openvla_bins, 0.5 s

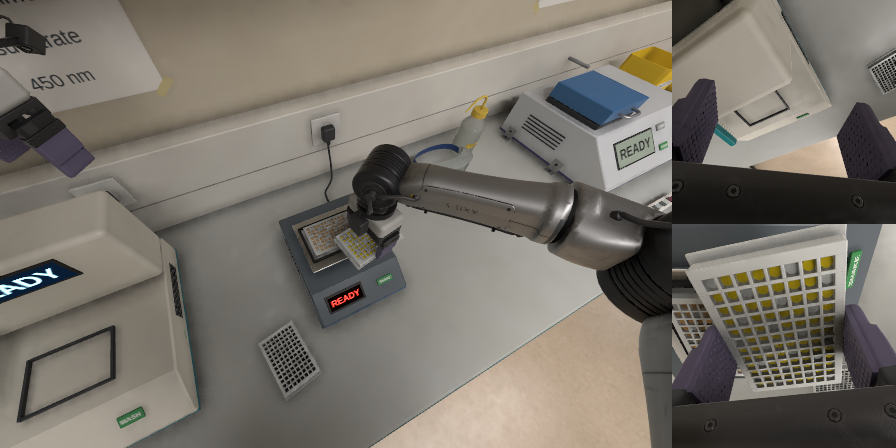R 70 22 532, 0 55 84, 59 68 -44, 81. L -388 -93 336, 0 55 84, 96 22 -15, 94. Base. Camera 609, 0 -55 -84

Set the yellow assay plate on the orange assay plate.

71 111 156 128 147 156 192 128 128 128 128 128 128 255 128 128 128
